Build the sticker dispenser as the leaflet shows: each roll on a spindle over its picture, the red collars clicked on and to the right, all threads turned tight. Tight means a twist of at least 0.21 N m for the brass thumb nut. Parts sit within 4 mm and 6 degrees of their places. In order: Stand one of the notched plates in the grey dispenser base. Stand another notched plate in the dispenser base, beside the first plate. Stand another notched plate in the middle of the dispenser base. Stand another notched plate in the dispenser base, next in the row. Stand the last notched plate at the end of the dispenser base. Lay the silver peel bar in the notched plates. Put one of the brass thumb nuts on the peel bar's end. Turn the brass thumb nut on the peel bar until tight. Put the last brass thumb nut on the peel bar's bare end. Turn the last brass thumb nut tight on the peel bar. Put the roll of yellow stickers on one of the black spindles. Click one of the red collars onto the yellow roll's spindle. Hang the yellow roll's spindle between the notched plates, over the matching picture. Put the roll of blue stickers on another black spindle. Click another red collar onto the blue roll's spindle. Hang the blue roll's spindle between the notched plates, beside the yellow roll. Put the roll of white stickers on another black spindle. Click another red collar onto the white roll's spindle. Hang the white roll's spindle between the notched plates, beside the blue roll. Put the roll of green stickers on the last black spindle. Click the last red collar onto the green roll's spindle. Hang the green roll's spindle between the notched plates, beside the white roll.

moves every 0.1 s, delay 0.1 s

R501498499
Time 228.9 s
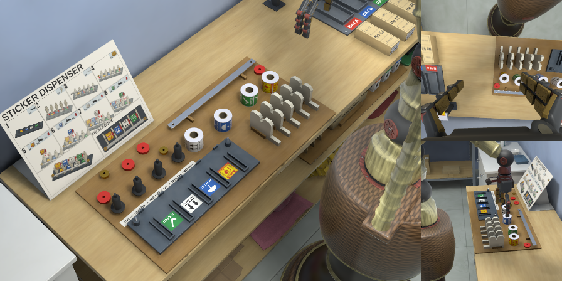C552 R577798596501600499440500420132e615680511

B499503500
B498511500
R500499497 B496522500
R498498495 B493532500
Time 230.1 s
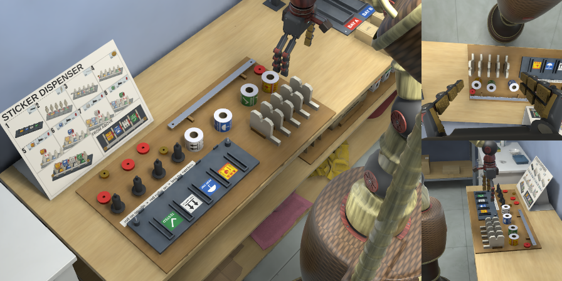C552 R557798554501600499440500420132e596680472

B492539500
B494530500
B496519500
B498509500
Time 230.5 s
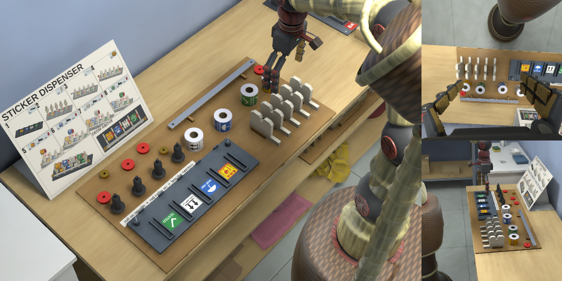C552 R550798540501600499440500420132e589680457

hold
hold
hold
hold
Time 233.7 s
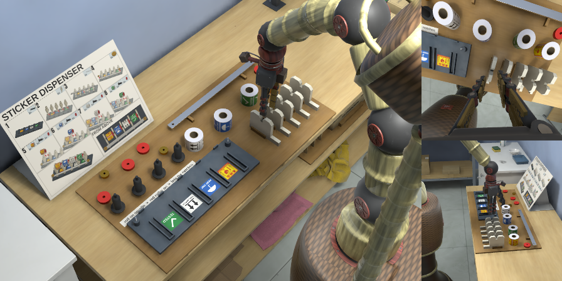C552 R540836544500600499548501587030e575693477

R498510500501519500500
R499509499501509500500
R501505498500503500500
R501501499500501500500
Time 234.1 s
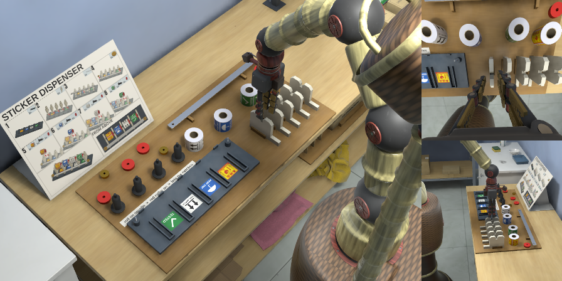C552 R539840545500600499568500574030e573695480

hold
R500498499
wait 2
R500497498
hold
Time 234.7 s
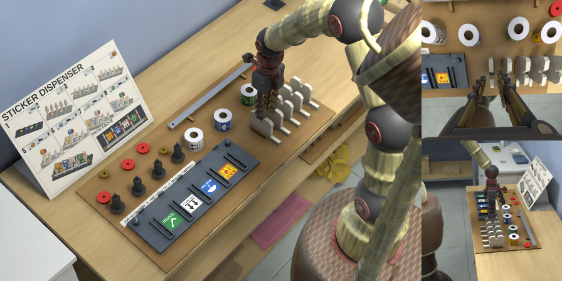C552 R540840545500600499568500573030e573695480

R500497498
hold
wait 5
R500504500
R499510501
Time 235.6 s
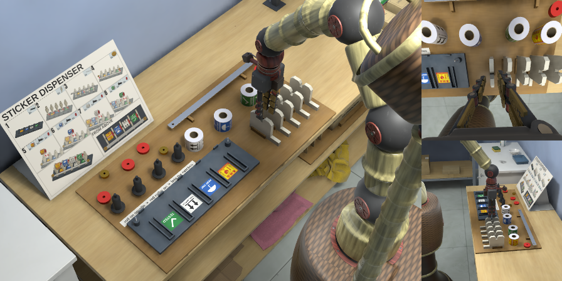C552 R539840545500600499568500573030e573695480

R499519501
R500523500500500500470
R501521499
R500513499
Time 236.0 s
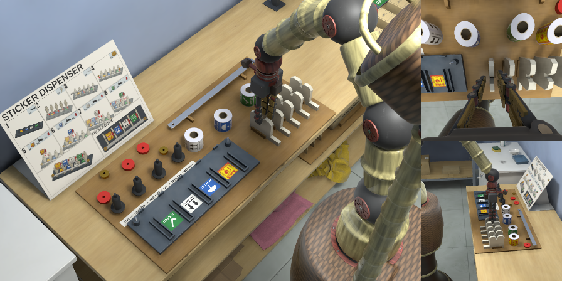C552 R539848545501600499568501573030e571699485

R500506499
hold
hold
hold
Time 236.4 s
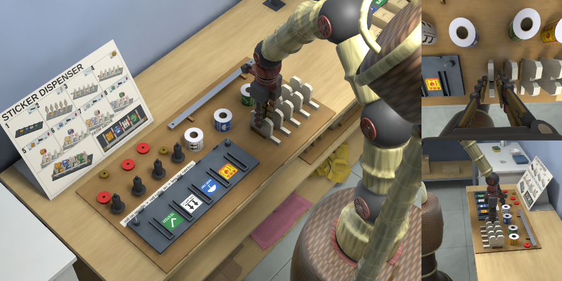C552 R539852545500600499568501573019e569701487

hold
hold
R501492498
R500483498
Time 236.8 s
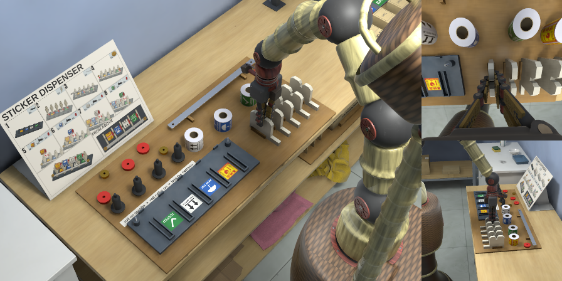C552 R539852545500600499568501573011e569701487

R497470495500496500500
R493462489500491500500
R485465479500481500500
R477476470500472499500
